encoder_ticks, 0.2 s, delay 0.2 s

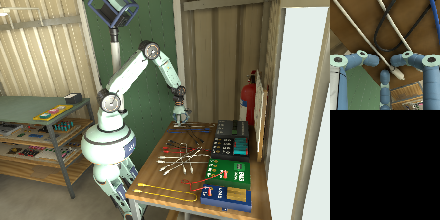R joints -45 38 112 -9 26 -161, 307 333 0, -1 0 -100, -83 -56 1, 23, tips 0 -20 132, 17 10 133, -17 10 132. Torso joints 299. Base. Camera 714 -1019 711, -33 86 -39, 94 32 -9
1532,2485,3317,1941,2349,221,23,0,-20,132,17,10,133,-17,10,132,299,0,0,2048

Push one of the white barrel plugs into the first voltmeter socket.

1532,2485,3318,1941,2347,221,16,0,-16,132,13,8,133,-13,8,132,299,0,0,2048
